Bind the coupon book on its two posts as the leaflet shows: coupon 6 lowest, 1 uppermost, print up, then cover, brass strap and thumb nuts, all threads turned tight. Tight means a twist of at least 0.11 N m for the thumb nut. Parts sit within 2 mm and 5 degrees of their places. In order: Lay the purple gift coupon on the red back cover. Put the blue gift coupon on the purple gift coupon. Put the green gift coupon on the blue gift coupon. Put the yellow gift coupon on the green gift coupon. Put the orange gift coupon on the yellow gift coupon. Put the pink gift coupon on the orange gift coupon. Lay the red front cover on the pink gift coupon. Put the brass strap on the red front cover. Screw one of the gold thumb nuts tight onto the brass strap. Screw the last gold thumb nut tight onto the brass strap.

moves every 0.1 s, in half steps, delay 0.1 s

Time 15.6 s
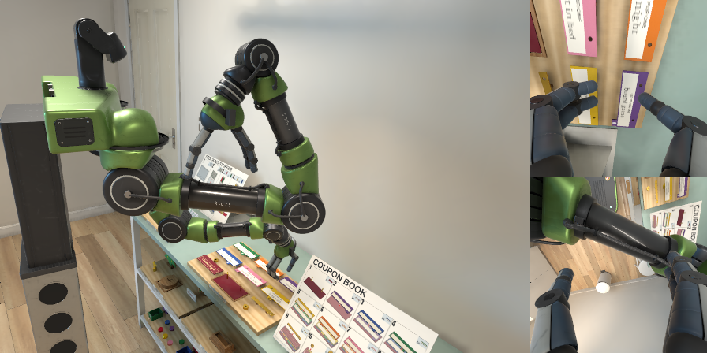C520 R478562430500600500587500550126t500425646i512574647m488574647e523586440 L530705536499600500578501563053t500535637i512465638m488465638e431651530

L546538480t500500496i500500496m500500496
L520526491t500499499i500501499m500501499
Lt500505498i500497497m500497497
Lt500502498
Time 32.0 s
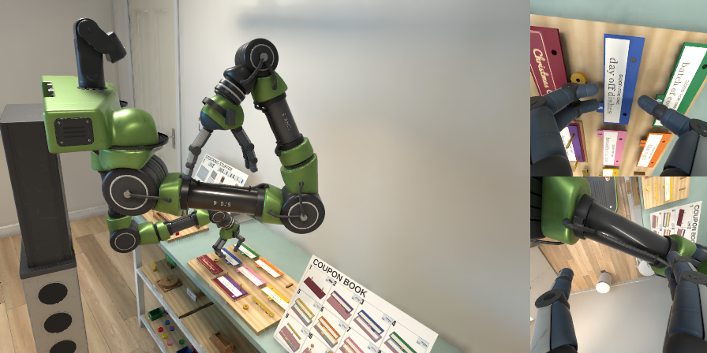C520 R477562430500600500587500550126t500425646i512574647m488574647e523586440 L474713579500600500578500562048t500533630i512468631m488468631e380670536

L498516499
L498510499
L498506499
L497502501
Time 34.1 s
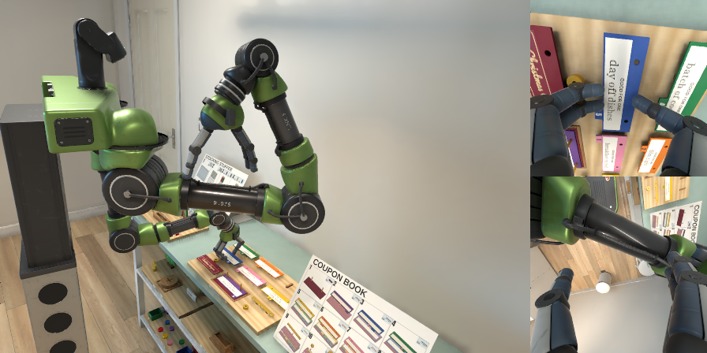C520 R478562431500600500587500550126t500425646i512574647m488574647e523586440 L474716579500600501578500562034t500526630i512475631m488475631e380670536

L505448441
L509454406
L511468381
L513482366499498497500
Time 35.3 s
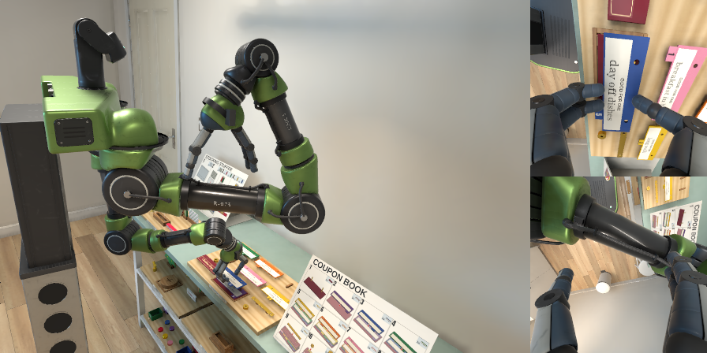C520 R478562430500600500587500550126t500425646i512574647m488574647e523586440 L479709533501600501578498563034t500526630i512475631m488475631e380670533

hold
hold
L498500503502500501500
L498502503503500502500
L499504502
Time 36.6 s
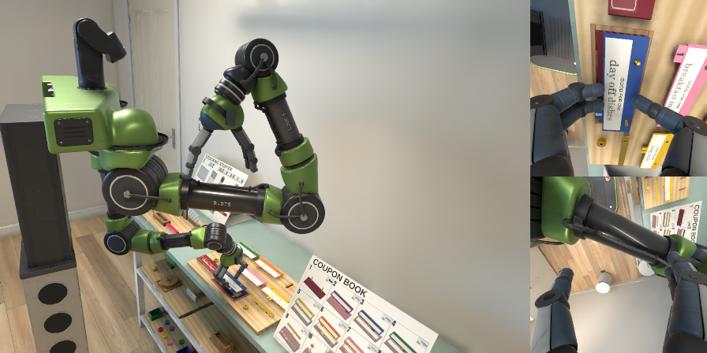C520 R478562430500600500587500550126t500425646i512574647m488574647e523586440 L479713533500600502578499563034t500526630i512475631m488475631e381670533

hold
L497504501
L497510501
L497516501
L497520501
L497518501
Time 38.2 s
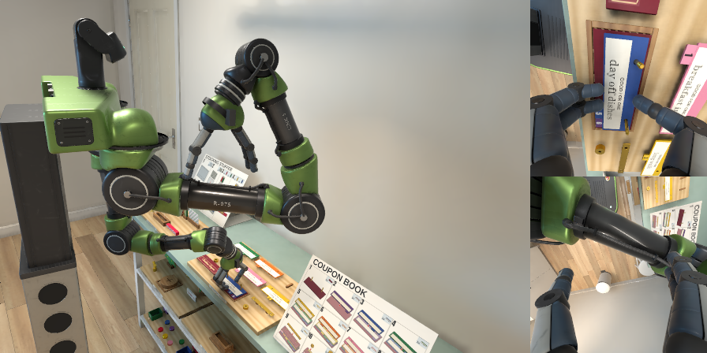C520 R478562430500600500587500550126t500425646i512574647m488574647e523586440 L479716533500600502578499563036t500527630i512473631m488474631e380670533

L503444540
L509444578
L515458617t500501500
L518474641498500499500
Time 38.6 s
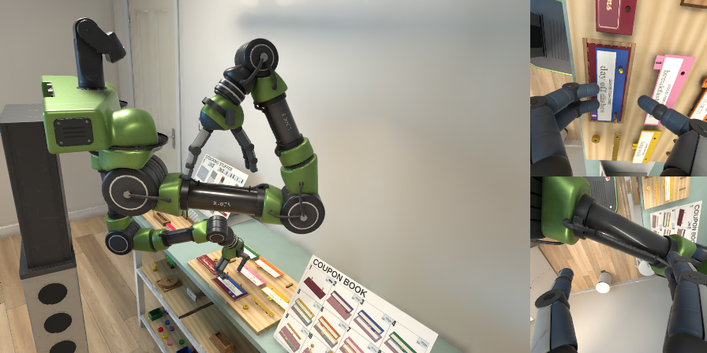C520 R477562430500600500587500550126t500425646i512574647m488574647e523586440 L480708540500600502578499563048t500533630i512468631m488468631e381670533

L521488655
L521496659
L521500659500500500500
L520506656
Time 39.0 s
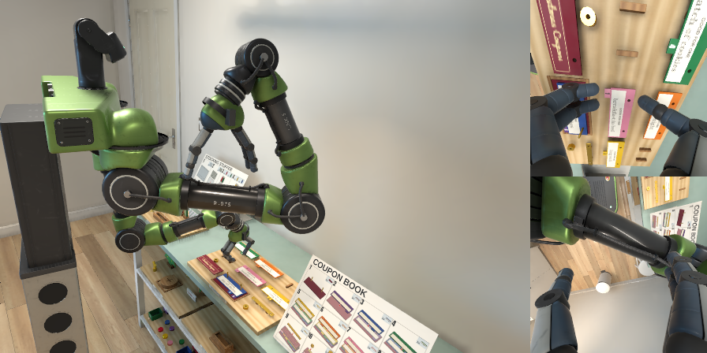C520 R478562430500600500587500550126t500425646i512574647m488574647e523586440 L484706566500600501578500563048t500533630i512468631m488468631e387669536

L518514648
L515522634500500500500
L511528605
L506530571
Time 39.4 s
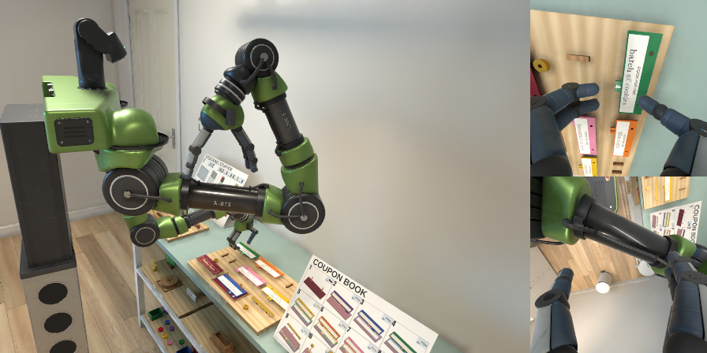C520 R478562430500600500587500550126t500425646i512574647m488574647e523586440 L488708590499600500578501563048t500533630i512468631m488468631e396667543

L502522537
L499512516
hold
hold
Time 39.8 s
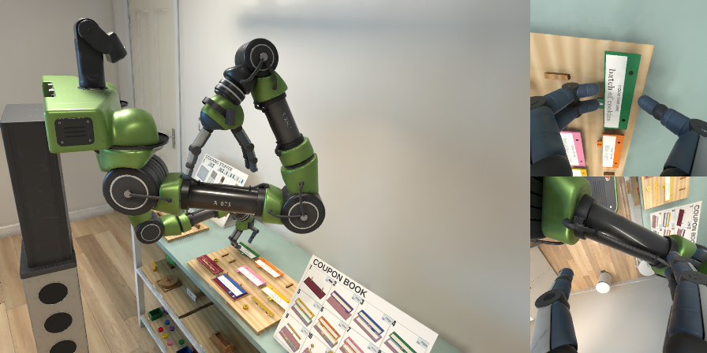C520 R477562431500600500587500550126t500425646i512574647m488574647e523586440 L489712597499600500578500563048t500533630i512468631m488468631e399666546

hold
hold
L498508499
L499516497499500497500
L499522497
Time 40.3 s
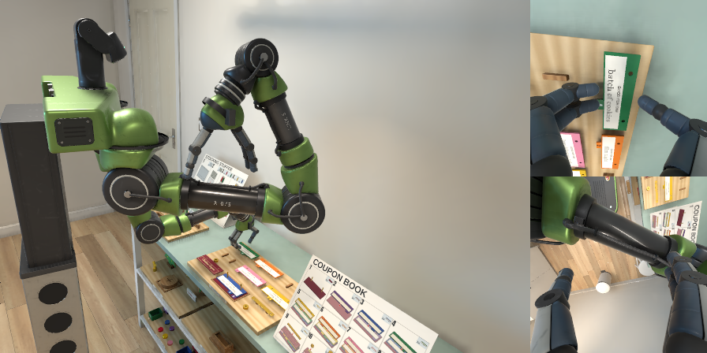C520 R478562431500600500587500550126t500425646i512574647m488574647e523586440 L489713597500600500578500563048t500533630i512468631m488468631e399666546

L498522499
L497516501
L497512501
hold
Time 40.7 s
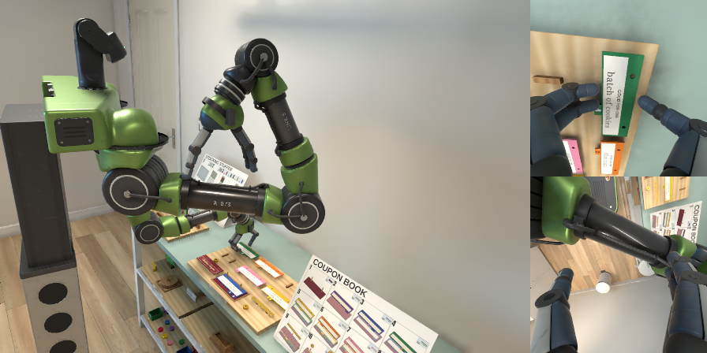C520 R477562430500600500587500550126t500425646i512574647m488574647e523586440 L489716597501600500578500563048t500533630i512468631m488468631e398666546

hold
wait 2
Lt500495500i500505500m500504500
hold
Lt500495500
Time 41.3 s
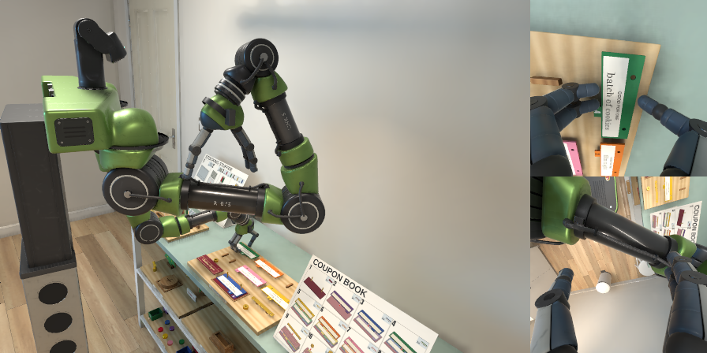C520 R477562430500600500587500550126t500425646i512574647m488574647e523586440 L489717597501600500578500563046t500532630i512469631m488469631e398666546

Lt500495500i500505500m500506500
Lt500499500i500501500
Li500501499m500501499
Lt500498499i500502499m500501499
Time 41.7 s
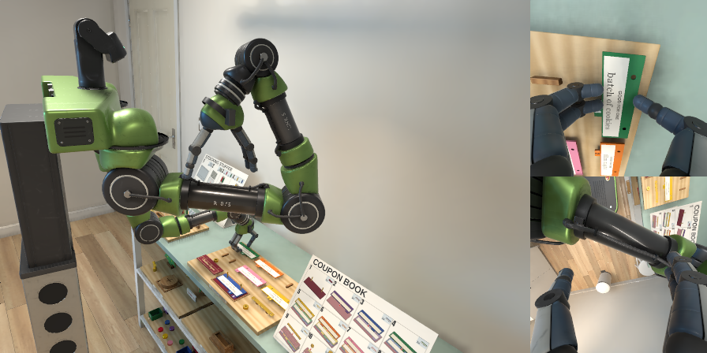C520 R477561430500600500587500550126t500425646i512574647m488574647e523586440 L489717597501600500578499563036t500527630i512474631m488474631e398666546

Lt500496499m500501499
L499498502t500496498i500502499
L497492501i500503499m500503499
L497478498t500496499i500504499
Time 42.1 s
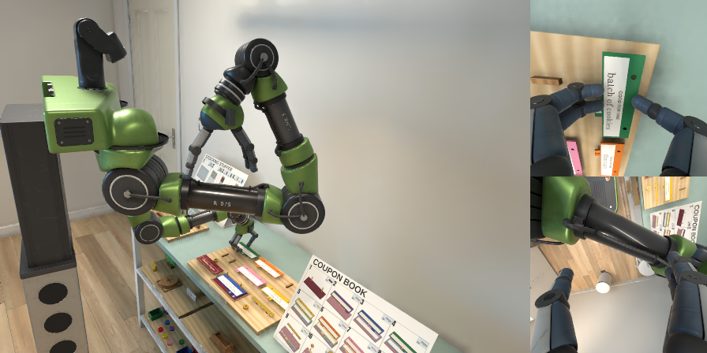C520 R477562430500600500587500550126t500425646i512574647m488574647e523586440 L489717597501600500578499563034t500526629i512474630m488474631e398666546

L495460492
L494450470
L486446436
L479454400
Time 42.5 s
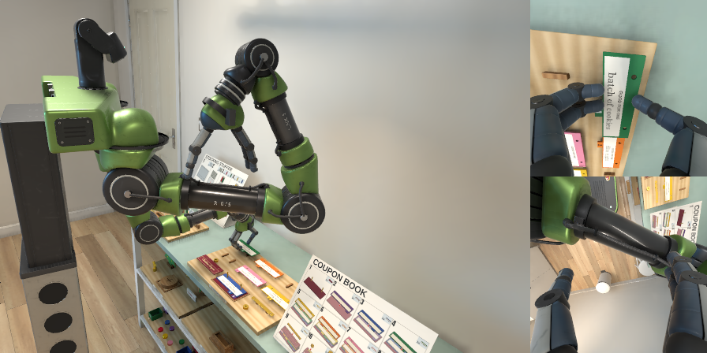C520 R478562431500600500587500550126t500425646i512574647m488574647e523586440 L489712595501600500578499563034t500526629i512474630m488474631e397666545

L474468376
L469484361500500500500
L468494355
L466498354
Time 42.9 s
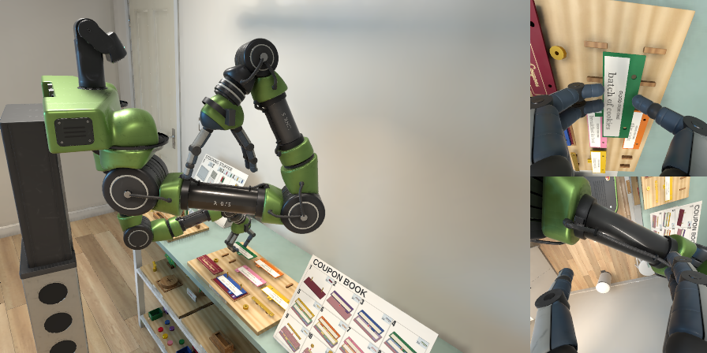C520 R477562430500600500587500550126t500425646i512574647m488574647e523586440 L485706576501600500578499563034t500526629i512474630m488474631e390668539

L466500354500500500500
L469504361
L472510370
L476516394
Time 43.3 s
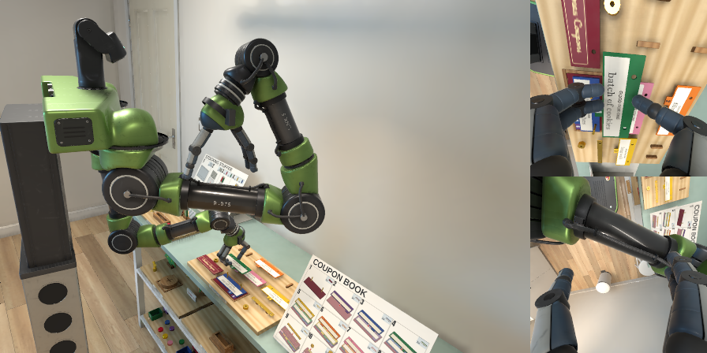C520 R477562430500600500587500550126t500425646i512574647m488574647e523586440 L480706552501600501578498563034t500526629i512474630m488474631e381670534

L482522424
L489520455
hold
hold
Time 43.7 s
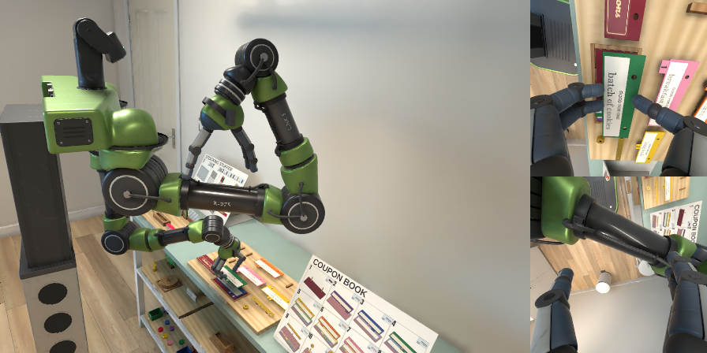C520 R478562430500600500587500550126t500425646i512574647m488574647e523586440 L477708538501600501578498563034t500526629i512474630m488474631e378670533

hold
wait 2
L497500501
L497504501
L497508501
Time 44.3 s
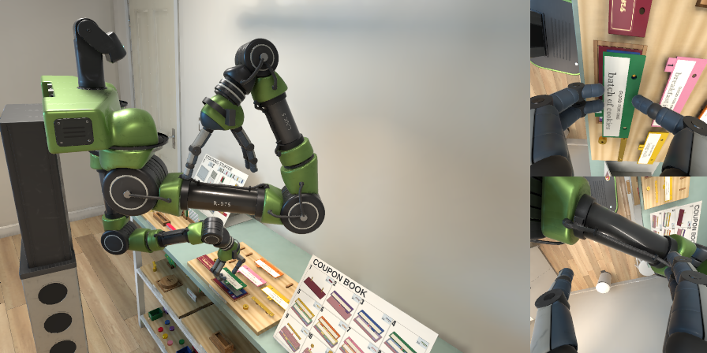C520 R478562430500600500587500550126t500425646i512574647m488574647e523586440 L477710536501600501578499563034t500526629i512474630m488474631e378670533

L497510501
L497512501
L497512501
L497512501
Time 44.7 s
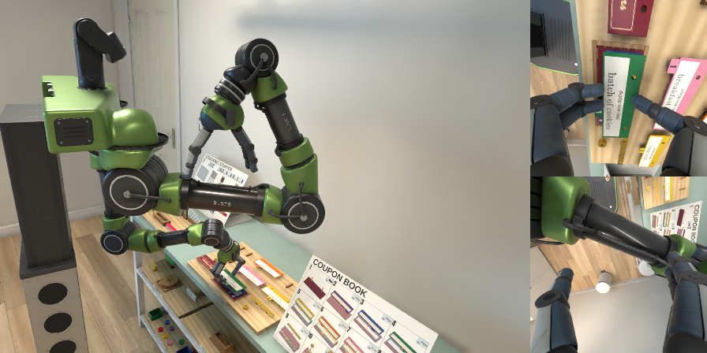C520 R478562430500600500587500550126t500425646i512574647m488574647e523586440 L476712536501600501578499563034t500526629i512474630m488474631e377670533

hold
hold
hold
hold
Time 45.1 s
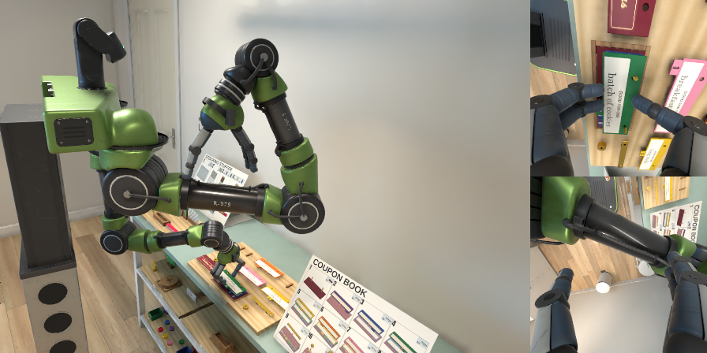C520 R478562430500600500587500550126t500425646i512574647m488574647e523586440 L476713536501600501578499563033t500525629i512474631m488475630e377670533

hold
Lt500495498i500505499m500502500
L499500502
hold
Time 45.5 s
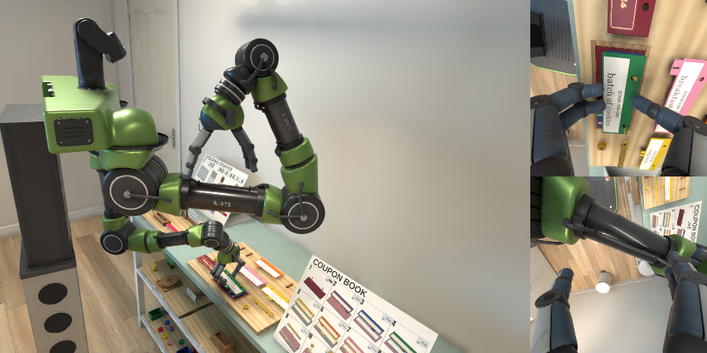C520 R478562430500600500587500550126t500425646i512574647m488574647e523586440 L476713536501600501578499563032t500525629i512474631m488477630e377670533

L501500503
L499500502
L496500502
L493500500
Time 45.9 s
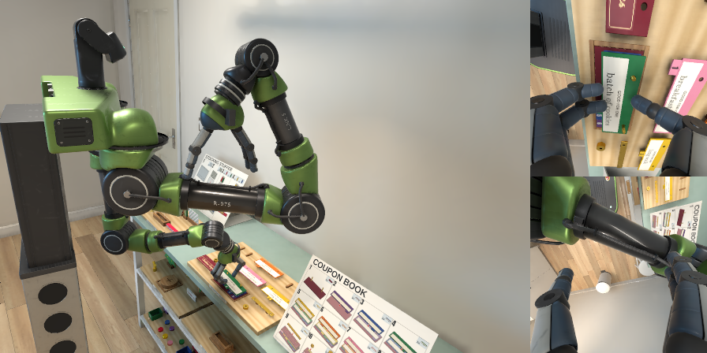C520 R478562430500600500587500550126t500425646i512574647m488574647e523586440 L477713536501600501578499563031t500524629i512473632m488479630e377670533

L494498498
L497498498
L498498496
L499500497
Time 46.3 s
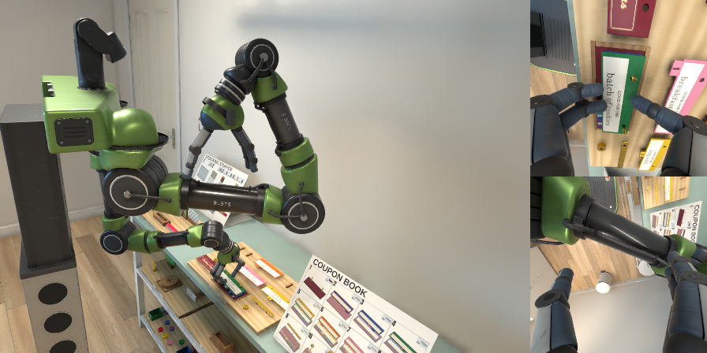C520 R478562430500600500587500550126t500425646i512574647m488574647e523586440 L476713536501600501578499563031t500524629i512473632m488479630e377670533

L501500498
L502500501
L501498503
L498498503
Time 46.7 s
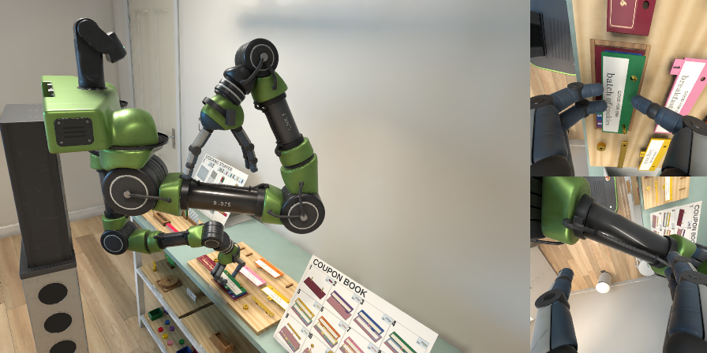C520 R477562430500600500587500550126t500425646i512574647m488574647e523586440 L477713536501600501578499563031t500524629i512473632m488479630e377670533

L496500502
Lt500497499i500507497
L496500499
hold
hold
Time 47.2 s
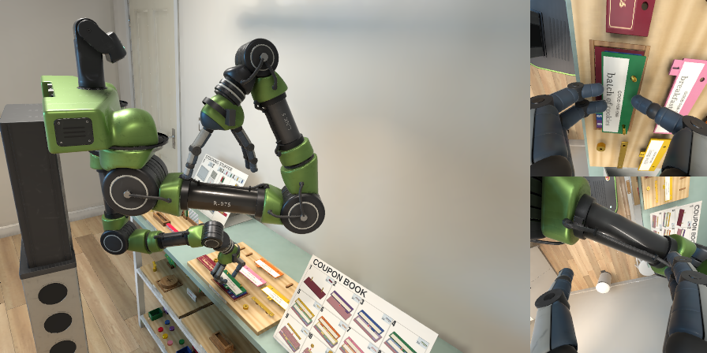C520 R478562430500600500587500550126t500425646i512574647m488574647e523586440 L477714536501600501578499563031t500525629i512474631m488479630e377670533

hold
L497506501
L499512502
L499514502
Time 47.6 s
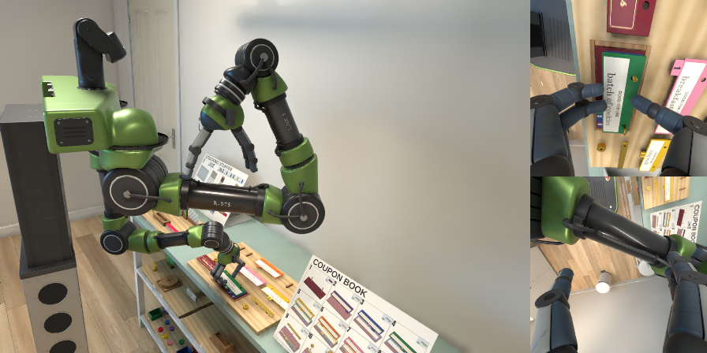C520 R478562430500600500587500550126t500425646i512574647m488574647e523586440 L477714536501600501578499563032t500525629i512474631m488479630e377670533

L499512502
hold
hold
hold
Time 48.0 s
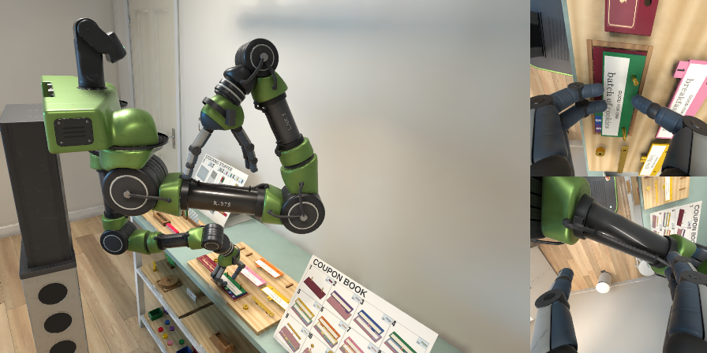C520 R478562430500600500587500550126t500425646i512574647m488574647e523586440 L477716536501600501578499563032t500525629i512474631m488479630e377670533

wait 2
L497498501t500498499i500503499
L497496501t500499500i500501500
L497494501t500502500i500498500m500498500
L497490501t500503500i500497500m500497500
L498476499t500505500i500495500m500494500
L504462498t500507500i500495499m500491500
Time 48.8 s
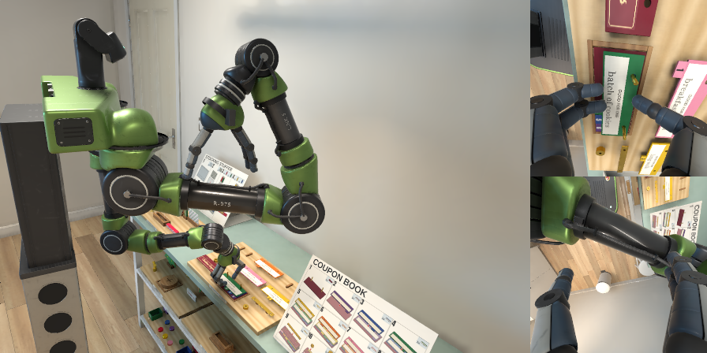C520 R478562430500600500587500550126t500425646i512574647m488574647e523586440 L477715536501600501578499563034t500526629i512472631m488477630e377670533

L528452487
L554452475m500495501
L586462460
L607476453
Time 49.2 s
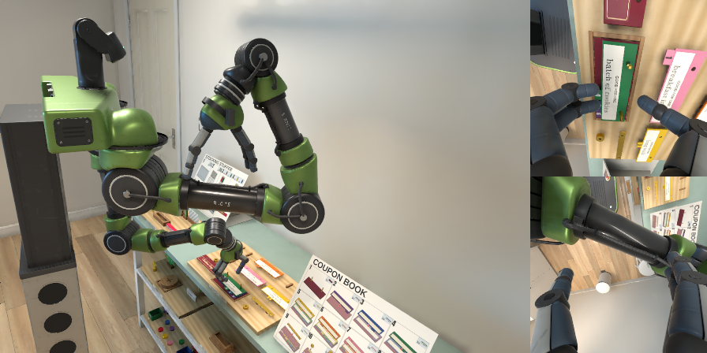C520 R477561430500600500587500550126t500425646i512574647m488574647e523586440 L481709534501600501578499563047t500533629i512468630m488469630e382670533

L620488444
L624494445
L624500442
L621506445498500499500
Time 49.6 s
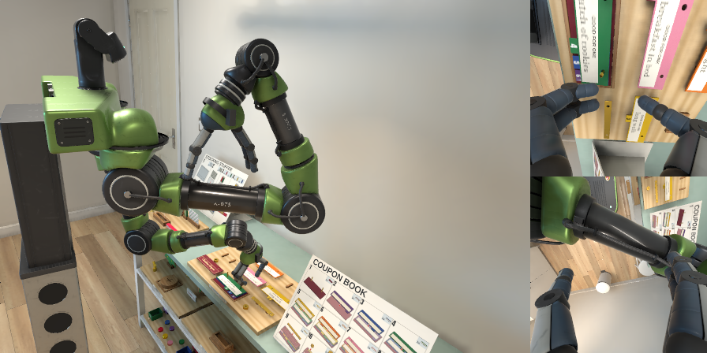C520 R478562430500600500587500550126t500425646i512574647m488574647e523586440 L500706526500600501578499563048t500533629i512468630m488468631e402666529

L610514448497500501500
L598520456
L571526468
L546528480
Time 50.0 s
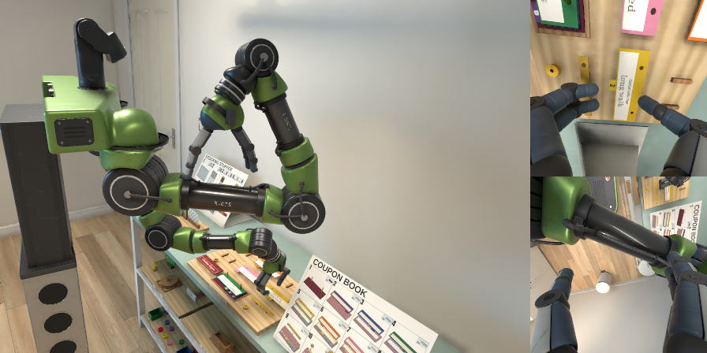C520 R478562430500600500587500550126t500425646i512574647m488574647e523586440 L520708517499600500578500563048t500533629i512468630m488468631e422656523

L521520490
hold
hold
hold
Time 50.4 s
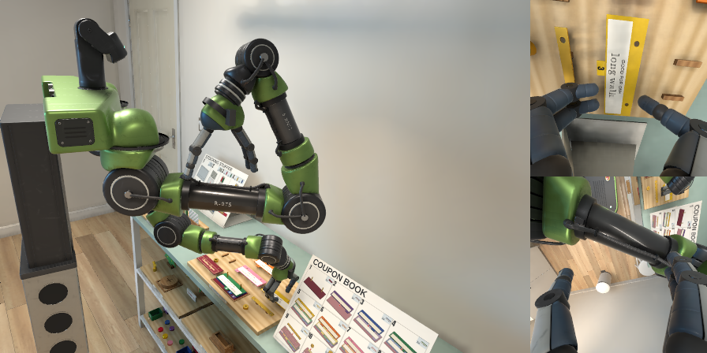C520 R478562430500600500587500550126t500425646i512574647m488574647e523586440 L526712514500600500578500563048t500533629i512468630m488468631e428652522

hold
L499508502
L499516502
L499522502
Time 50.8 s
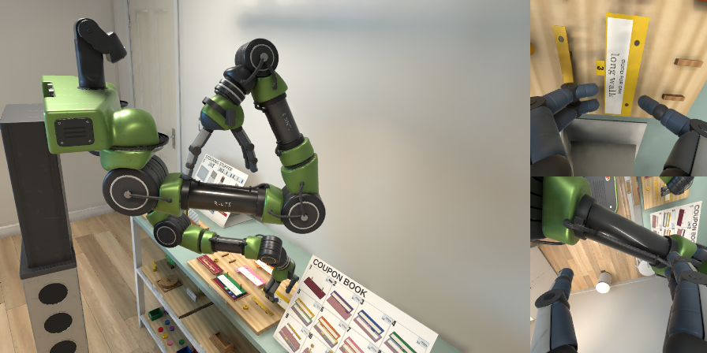C520 R478562430500600500587500550126t500425646i512574647m488574647e523586440 L526713514500600500578500563048t500533629i512468630m488468631e428652522

L499520502501500498500
L499516502
L497510501
hold
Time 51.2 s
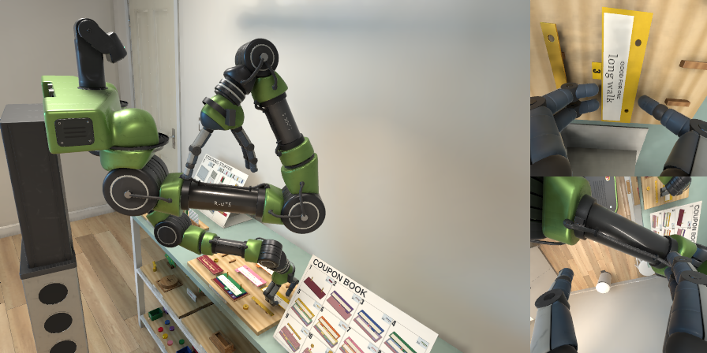C520 R478562430500600500587500550126t500425646i512574647m488574647e523586440 L526716514500600500578500563048t500533629i512468630m488468631e428652521

hold
L497500501
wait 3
Lt500495500i500505500m500505500
hold
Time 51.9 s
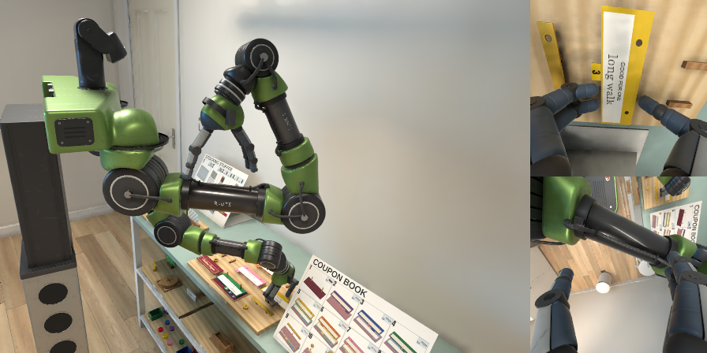C520 R478562430500600500587500550126t500425646i512574647m488574647e523586440 L526717514500600501578499563048t500533629i512468630m488468631e428652521

Lt500495500i500505500m500505500
Lt500495500i500505500m500505500
Lt500499500i500505500m500501500
Li500501500
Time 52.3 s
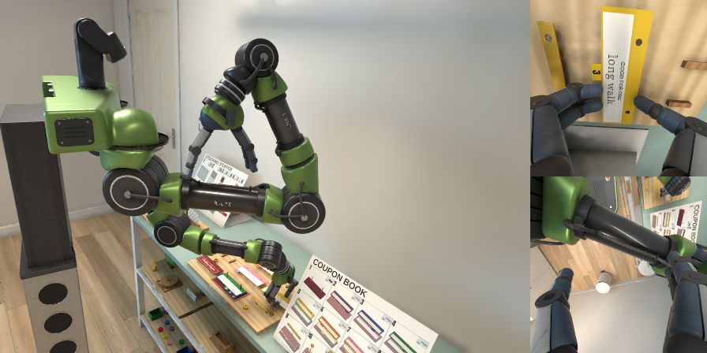C520 R477562430500600500587500550126t500425646i512574647m488574647e523586440 L526717514501600501578499563036t500527629i512473630m488474631e428652521

Lt500498499i500501499m500501499
Lt500497499m500502499
L497496501t500496499i500502499m500503499
L497490501
L494478501t500497499m500503499
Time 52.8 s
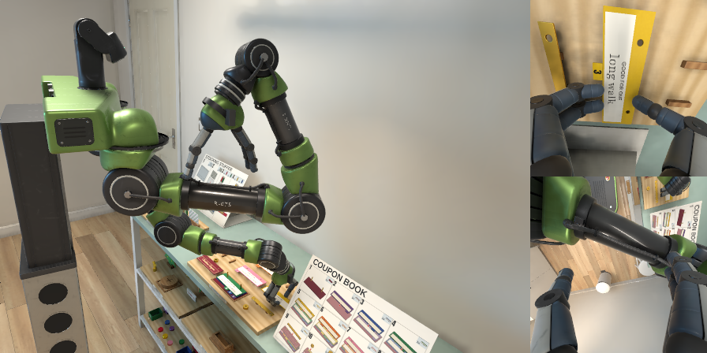C520 R478562430500600500587500550126t500425646i512574647m488574647e523586440 L526717514500600501578499563034t500526629i512474630m488474630e428652521

L492462502i500503499m500504499
L470452509t500496498
L442446520
L408454531
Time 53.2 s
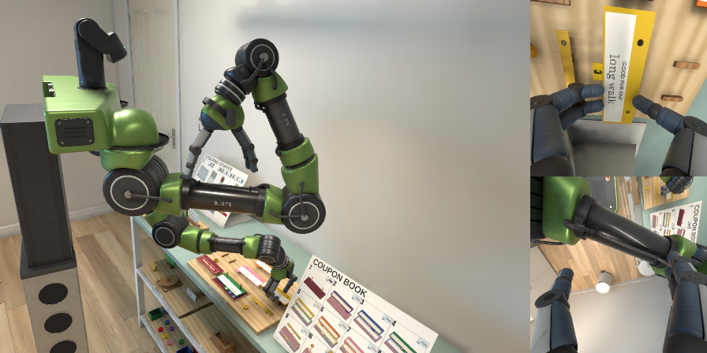C520 R478562430500600500587500550126t500425646i512574647m488574647e523586440 L524711515501600501578499563034t500526629i512474630m488474630e426653522

L381468540
L366482544
L360494547
L365502546502500501500
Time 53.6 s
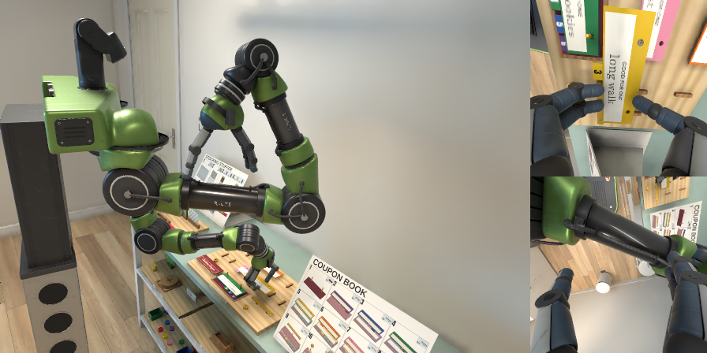C520 R477562430500600500587500550126t500425646i512574647m488574647e523586440 L505706521501600500578499563034t500526629i512474630m488474630e409663526

L376510541
L400516533
L428522523500500500500
L457520515
